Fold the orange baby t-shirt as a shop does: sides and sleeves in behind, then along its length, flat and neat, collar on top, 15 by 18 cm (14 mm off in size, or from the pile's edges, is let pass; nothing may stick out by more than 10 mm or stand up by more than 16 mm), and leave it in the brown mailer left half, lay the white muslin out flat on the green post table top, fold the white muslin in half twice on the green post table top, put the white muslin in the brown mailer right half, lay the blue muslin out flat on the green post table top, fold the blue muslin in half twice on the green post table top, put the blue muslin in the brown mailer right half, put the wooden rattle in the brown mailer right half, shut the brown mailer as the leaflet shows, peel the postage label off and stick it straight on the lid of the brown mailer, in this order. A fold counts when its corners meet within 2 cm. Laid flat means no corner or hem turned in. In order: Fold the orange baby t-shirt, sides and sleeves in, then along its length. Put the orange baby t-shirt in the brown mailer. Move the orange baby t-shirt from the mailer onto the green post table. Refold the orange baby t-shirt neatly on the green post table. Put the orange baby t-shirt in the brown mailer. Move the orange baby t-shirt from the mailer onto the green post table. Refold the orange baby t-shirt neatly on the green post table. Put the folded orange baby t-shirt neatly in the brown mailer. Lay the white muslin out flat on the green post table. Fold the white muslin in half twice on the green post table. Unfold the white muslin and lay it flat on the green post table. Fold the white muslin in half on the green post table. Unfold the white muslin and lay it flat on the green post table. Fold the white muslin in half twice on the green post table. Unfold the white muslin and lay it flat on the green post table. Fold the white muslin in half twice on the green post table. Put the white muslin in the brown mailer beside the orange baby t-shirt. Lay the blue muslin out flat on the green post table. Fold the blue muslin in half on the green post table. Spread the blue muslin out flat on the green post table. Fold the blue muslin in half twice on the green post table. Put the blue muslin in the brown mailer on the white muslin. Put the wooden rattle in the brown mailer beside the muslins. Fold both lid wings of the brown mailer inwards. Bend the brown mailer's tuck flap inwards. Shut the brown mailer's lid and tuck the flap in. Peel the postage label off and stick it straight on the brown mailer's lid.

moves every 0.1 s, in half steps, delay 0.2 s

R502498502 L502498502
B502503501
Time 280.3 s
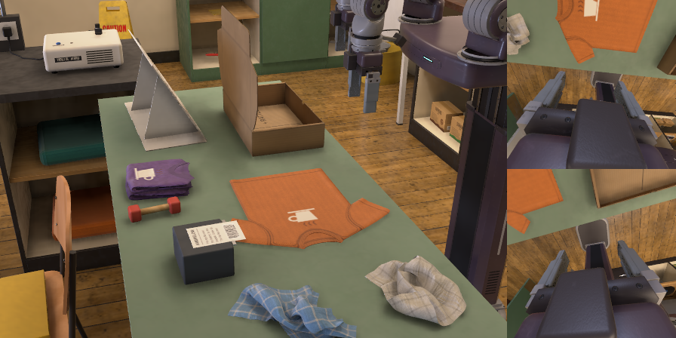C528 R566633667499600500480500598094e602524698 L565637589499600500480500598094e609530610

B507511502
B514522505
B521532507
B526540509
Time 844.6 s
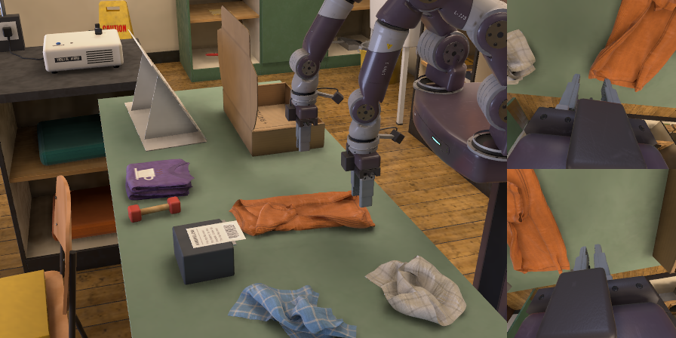C528 R534682621500600500479500598014e574569631 L564686559504600501480499598046e585564556

L516528507502502502500
L513528506502504502500
L509528504
L507528503502502500500
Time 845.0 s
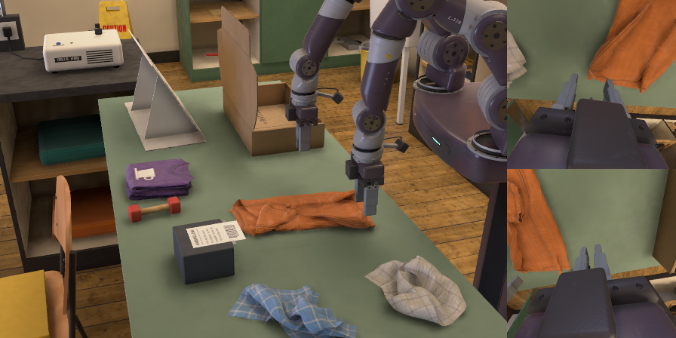C528 R534682621500600500479500598014e574569631 L567692560504600503483498599050e582569557

L504530501
L504530501
L504528501
L504524499
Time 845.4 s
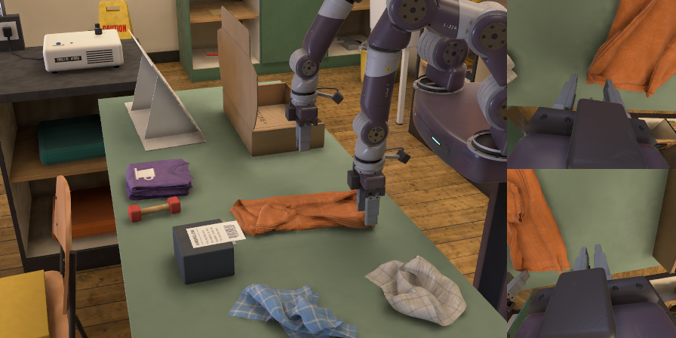C528 R534682621500600500479500598014e574569631 L568700561504600504484497599050e580575557

L504518499
L502514502
hold
L502500500500500500496
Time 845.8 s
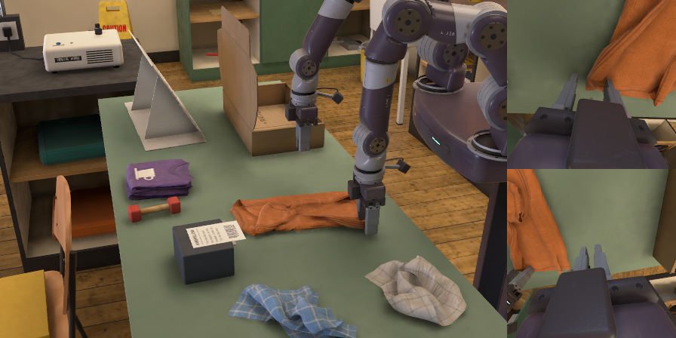C528 R534682621500600500479500598014e574569631 L568705561504600504484497599050e579580558

L502500502
L501500506500500500494
L501500508
L501500506500500500494
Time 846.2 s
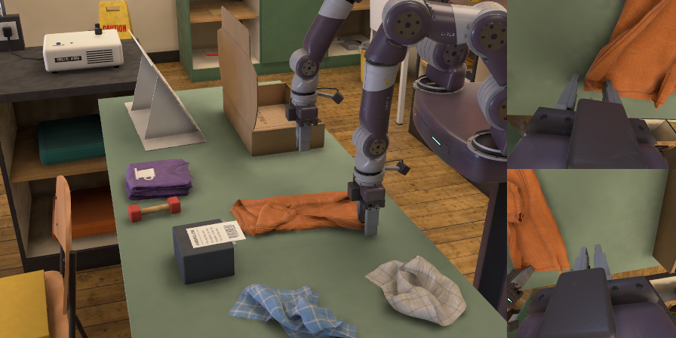C528 R534682621500600500479500598014e574569631 L568705562504600504484497599040e579580558

L501500506
L501500506500500500493
L501500506
L501500508498500500494
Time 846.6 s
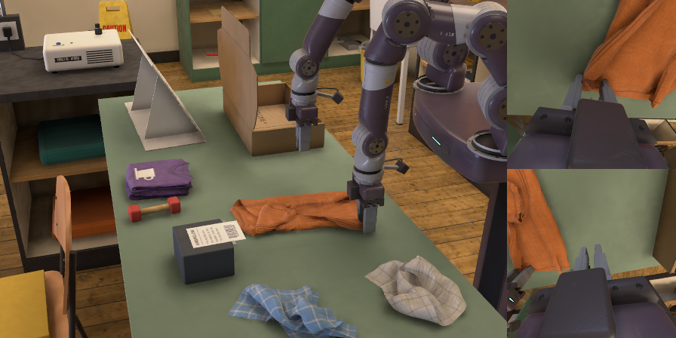C528 R534682621500600500479500598014e574569631 L568705563504600504484496599027e579580559

L501500508
L499500506500500500494
L501500506
L501500506500500500495
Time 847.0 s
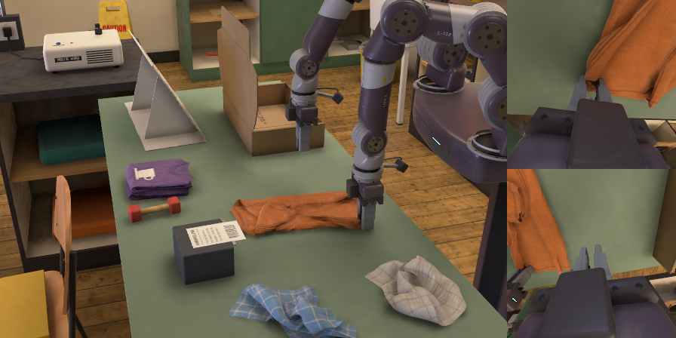C528 R534682621500600500479500598014e574569631 L568705565503600503485497599015e578580561

L501500508
L501500506500500500497
L501494504496500499500
L500490502494500499510
